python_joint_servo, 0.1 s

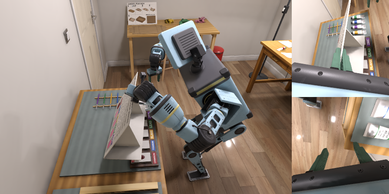R joints 148 68 -104 136 -80 89 -46, 381 -281 76, 1 0 -100, 92 38 0, 68. L joints 146 56 -74 89 -53 78 -68, 560 227 347, 26 -72 -64, -86 12 -49, 3. Torso joints 258. Base. Camera 556 1024 972, -6 -78 -63, -100 9 -1
right.servo_j([2.585, 1.192, -1.809, 2.374, -1.394, 1.557, -0.798])
right.gripper.move(0.068)
left.servo_j([2.541, 0.977, -1.292, 1.547, -0.927, 1.357, -1.181])
left.gripper.move(0.003)
torso.move(0.258)
base.move(0.000, 0.000, 0.000)

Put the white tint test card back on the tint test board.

right.servo_j([2.587, 1.194, -1.808, 2.374, -1.392, 1.557, -0.799])
left.servo_j([2.546, 0.868, -1.353, 1.406, -0.966, 1.310, -1.204])
left.gripper.move(0.004)
